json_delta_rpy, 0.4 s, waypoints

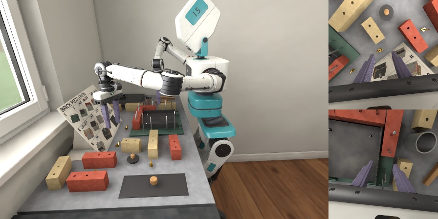R 340 -80 110, 0 0 -100, -1 -100 0, 59. L 558 331 149, -1 0 -100, 55 84 -1, 51. Base. Camera 321 1106 521, -1 -93 -37, -100 3 -3

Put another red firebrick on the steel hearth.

{"right": {"position": {"x": 0.4, "y": -0.3, "z": 0.2}, "rotation": {"roll": 0.0, "pitch": 0.2, "yaw": 0.6}}, "left": {"position": {"x": 37.7, "y": 96.9, "z": -24.8}, "rotation": {"roll": 0.0, "pitch": -0.5, "yaw": 25.9}}, "base": {"forward": -0.4, "left": 0.0, "turn_left": 0.0}}
